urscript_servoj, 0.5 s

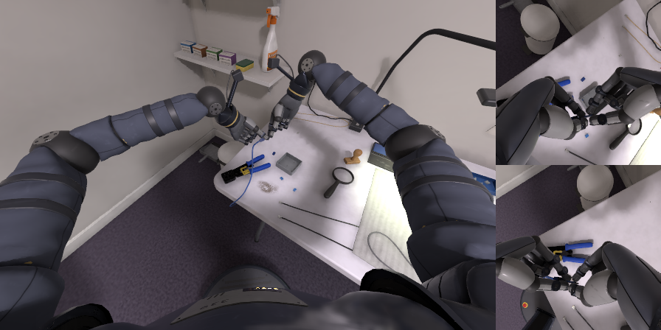R joints 77 34 -64 76 95 -95 54, 550 -129 942, -66 42 -63, 71 6 -70, 0, tips 15 38 124, 16 56 125, 6 45 63, -10 43 56, -22 42 51. L joints 82 22 -83 92 82 -58 114, 542 -105 936, -27 -83 -49, -72 -17 68, 0, tips 15 -39 124, 17 -53 126, 6 -44 67, -10 -41 60, -21 -40 54. Torso joints 615. Base. Head -6 52. Camera 125 -8 1319, 62 -6 -78, -10 -100 0
servoj([1.3397, 0.5976, -1.1165, 1.3216, 1.6618, -1.6640, 0.9451]) # right
rq_move(255) # right
set_thumb([0.015, 0.038, 0.124]) # right
set_index([0.016, 0.056, 0.125]) # right
set_middle([0.006, 0.045, 0.063]) # right
set_ring([-0.010, 0.043, 0.056]) # right
set_little([-0.022, 0.042, 0.051]) # right
servoj([1.4282, 0.3784, -1.4418, 1.5987, 1.4382, -1.0044, 1.9953]) # left
rq_move(255) # left
set_thumb([0.015, -0.039, 0.124]) # left
set_index([0.017, -0.053, 0.126]) # left
set_middle([0.006, -0.044, 0.067]) # left
set_ring([-0.010, -0.041, 0.060]) # left
set_little([-0.021, -0.040, 0.054]) # left
set_torso([0.615])
set_base([0.000, 0.000, 0.0000])
set_head([-0.0986, 0.9015])

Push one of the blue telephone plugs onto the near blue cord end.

rq_move(238) # right
set_thumb([0.015, 0.031, 0.125]) # right
set_index([0.015, 0.062, 0.125]) # right
set_middle([0.006, 0.043, 0.072]) # right
set_ring([-0.010, 0.041, 0.064]) # right
set_little([-0.021, 0.038, 0.058]) # right
set_thumb([0.016, -0.044, 0.123]) # left
set_index([0.017, -0.047, 0.124]) # left
set_base([0.000, 0.000, 0.0001])
